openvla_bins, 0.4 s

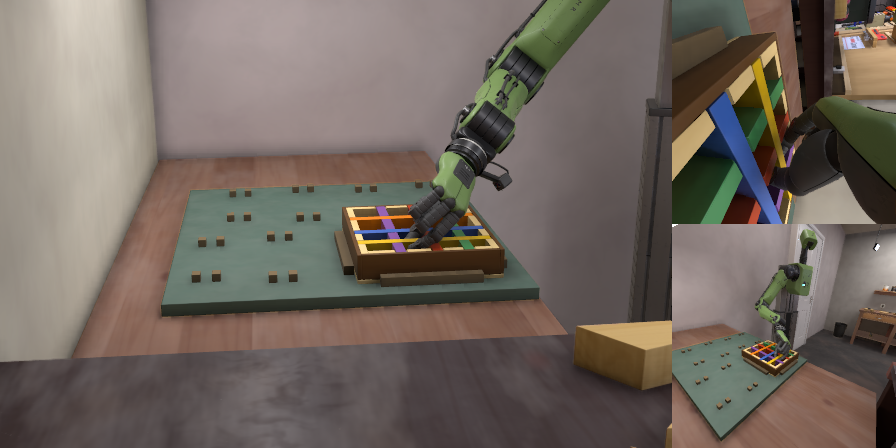R 107 21 1322, -73 67 12, 7 25 -96, 3, tips 21 37 125, 23 67 125, 6 44 74, -10 40 66. Base. Camera 483, -1 -95 -30

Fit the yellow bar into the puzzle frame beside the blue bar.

131 96 122 128 122 135 81 124 112 128 124 138 129 128 128 128 128 128 128 128 128 128
